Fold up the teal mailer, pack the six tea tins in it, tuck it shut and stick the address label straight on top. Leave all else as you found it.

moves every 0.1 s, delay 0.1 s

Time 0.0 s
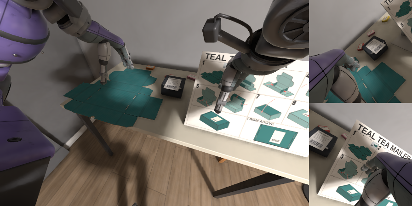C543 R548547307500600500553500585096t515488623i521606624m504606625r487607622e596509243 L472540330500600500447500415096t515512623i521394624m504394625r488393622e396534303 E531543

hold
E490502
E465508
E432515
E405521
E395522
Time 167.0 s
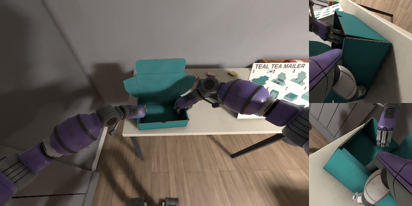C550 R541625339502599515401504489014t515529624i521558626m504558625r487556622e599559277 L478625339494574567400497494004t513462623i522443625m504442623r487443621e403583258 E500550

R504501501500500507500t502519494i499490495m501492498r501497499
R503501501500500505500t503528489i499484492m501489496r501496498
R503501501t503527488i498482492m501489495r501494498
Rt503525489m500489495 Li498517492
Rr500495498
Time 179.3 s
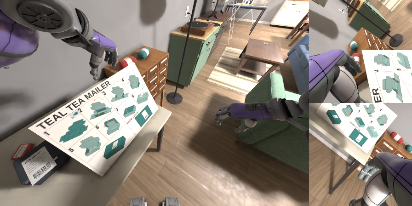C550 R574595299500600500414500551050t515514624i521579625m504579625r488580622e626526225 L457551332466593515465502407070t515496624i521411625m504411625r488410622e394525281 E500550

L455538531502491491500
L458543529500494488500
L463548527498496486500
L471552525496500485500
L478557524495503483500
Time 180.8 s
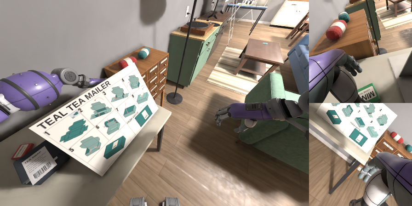C550 R574595299500600500414500551050t515514624i521579625m504579625r488580622e626527225 L432611362521597493468500405070t515496624i521411625m504411625r488410622e391551273 E500550

L500506502t500497500i500502500m500501500r500502500
L500518505t501492500i500505500m500502500
L500527505t500494500i500506500m500505500r500505500
L500529503i500504500m500505500r500505500
L500525501t500496500i500503500m500502500
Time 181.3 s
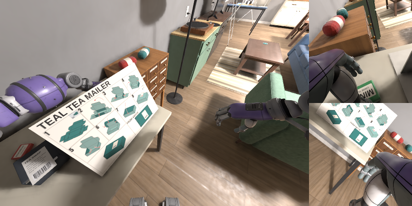C550 R574595299500600500414500551050t515514624i521579625m504579625r488580622e626527225 L432618363522597493468500405060t515490624i521416625m504414625r488413622e393554274 E500550

L500522500t500500501i500501500m500501500
L500515500t500501500m500501500
L500507500t500502500i500499500
hold
hold
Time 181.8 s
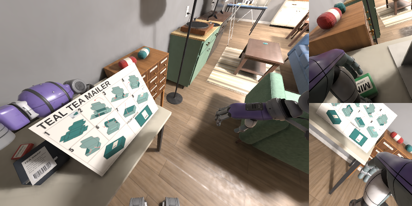C550 R574595299500600500414500551050t515514624i521579625m504579625r488580622e626527225 L432626363521597493468500405059t515490625i521417625m504416625r488416622e396558275 E500550

Lt500495500i500506500m500505500r500506500
Lt500489500i500511500m500511500r500511500
Lt500496500i500502500m500501500r500505500
Lt500491499i500504500m500501500r500504500
Lt501485497i500506499m500501499
Lt501483497i500509499m500504499r500503499
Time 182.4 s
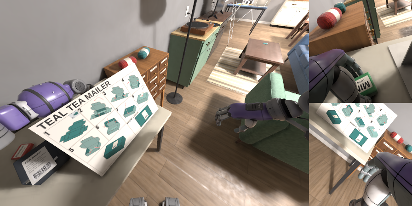C550 R574595299500600500414500551050t515514624i521579625m504579625r488580622e626527225 L432626363521597493468500405048t515484624i521422625m504421625r488423622e396558275 E500550

Lt501483497i500511498m500506499r500504499
Lt500484497i500512498
hold
Lt500483497
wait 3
L499500499
hold
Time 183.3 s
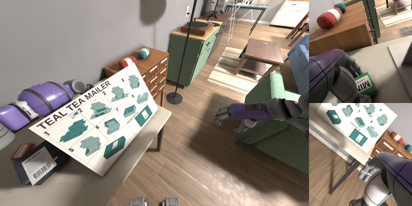C550 R574595299500600500414500551050t515514624i521579625m504579625r488580622e626527225 L432626363521597493468500405045t516483624i521423625m504423625r487424622e396558275 E500550

hold
L500499500
hold
R501498500t500498500i500502500m500502500r500502500 L500497500
R510483502500505499500t500492500i500508500m500508500r500508500 L501483499
R520465503500510499500t500490500i500510500m500510500r500510500 L502464499e489480498
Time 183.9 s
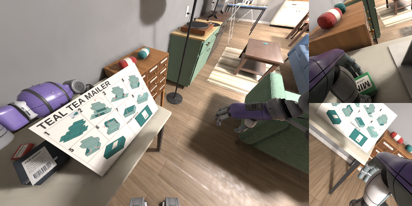C550 R574595299500600500414500551051t515514624i521580625m504580625r488580622e626526225 L432626363521597493468500405045t516483624i521423625m504423625r487424622e396558275 E500550

R525455504500513498500 L506448496500502500500
R526454504500514498500 L512443492499503500500
R527454505500514498500m500501500 L517440490499503500500
R527454505500514498500 L517441489499503500500
R526454505500514498500 L517440489t499483497
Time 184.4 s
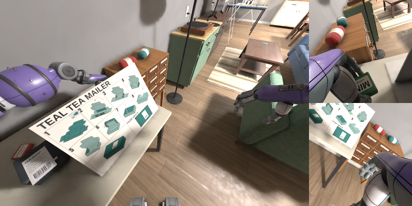C550 R587574301503600500427502569070t515504624i521589625m504589625r488590622e624520216 L436601360521597492465500406045t516483624i521423625m504423625r487424621e390547273 E500550

R526453505500514498500 L517439489499502500500e496476501
R526454504500513498500 L517440489
R526456504500513498500 L518440489
R517471503500509499500 L519442488
L522442486
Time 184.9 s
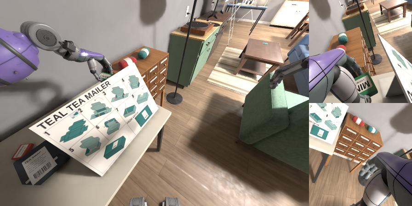C550 R599552303506600499444504583071t515504624i521590625m504590625r488590622e624518214 L444573355520597491463499407045t515483624i521423625m504423625r487424621e388536273 E500550

L525444484501500500500e505478508
L525448483e506477508
R500500500 L517465488
L507487496
hold
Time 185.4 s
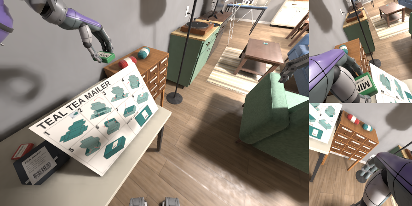C550 R602547303506600499449504586071t515504624i521590625m504590625r488590622e624518215 L455545347520598492463500407045t515483624i521423625m504423625r487424621e390526277 E500550

hold
hold
hold
B499501502
B497503510
B494507521
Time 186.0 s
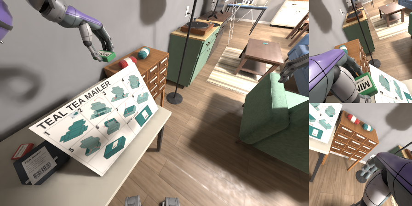C550 R602547303506600499449504586071t515504624i521590625m504590625r488590622e624518215 L456544347520598492463500407045t515483624i521423625m504423625r487424621e390526277 E500550

B491511534
B488514545
B485517555
B482519564
B479522572
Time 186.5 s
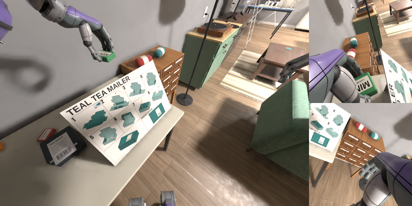C550 R602547303506600498449504586071t515504624i521590625m504590625r488590622e624518215 L456544347520598492463500407045t515483624i521423625m504423625r487424621e390526277 E500550

B478523577
B477524581
B477524582
B477524581
B478523578
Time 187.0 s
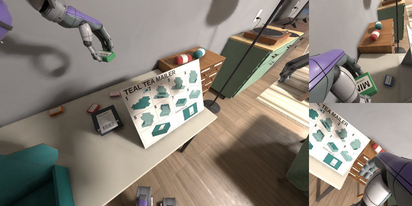C550 R602547303506600498449505586071t515504624i521590625m504590625r488590622e624518215 L456544347521598492463500407045t515483624i521423625m504423625r487424621e390526277 E500550

B479522576
B481521570
B483518560
B486516551
B488513542
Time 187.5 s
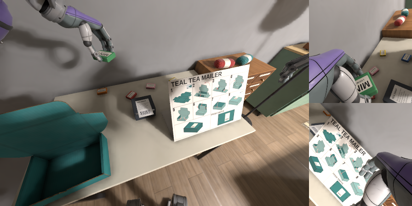C550 R602547303506600498449505586071t515504624i521590625m504590625r488590622e624518215 L456544347521597492463500407045t515483624i521423625m504423625r487424621e391526277 E500550

B492509530
B495505518
B498503508
B500504509
B501507518
